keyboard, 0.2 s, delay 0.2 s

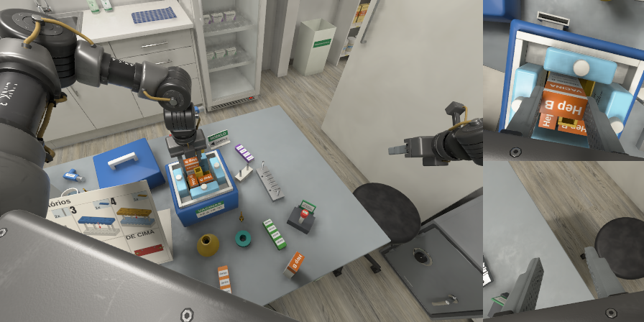R 458 464 399, -2 81 58, 100 0 3, 50. L -173 580 453, -7 100 7, 92 3 38, 47. Base. Head 19 52. Camera 768, 0 79 61, 100 0 0

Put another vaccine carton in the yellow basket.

L> f12 x2
